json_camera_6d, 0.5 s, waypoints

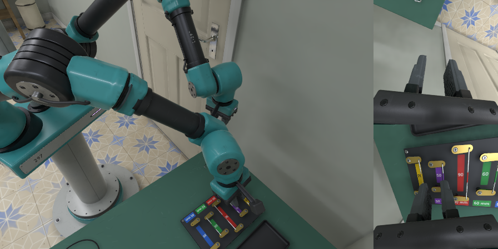R 136 202 630, 29 71 64, -73 60 -34, 18. L 119 -16 808, 3 64 77, -79 -46 42, 32. Camera 657, 1 -70 -71
{"right": {"position": [0.136, 0.202, 0.630], "rotation": [0.620, 0.366, -0.694, -0.728, 0.598, -0.335], "gripper": 0.018}, "left": {"position": [0.119, -0.016, 0.808], "rotation": [-0.618, 0.616, -0.488, -0.785, -0.457, 0.417], "gripper": 0.032}}

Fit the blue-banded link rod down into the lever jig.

{"right": {"position": [0.023, 0.194, 0.617], "rotation": [0.742, 0.473, -0.476, -0.526, 0.850, 0.024], "gripper": 0.018}, "left": {"position": [0.104, 0.071, 0.785], "rotation": [-0.591, 0.747, -0.305, -0.788, -0.453, 0.417], "gripper": 0.032}}
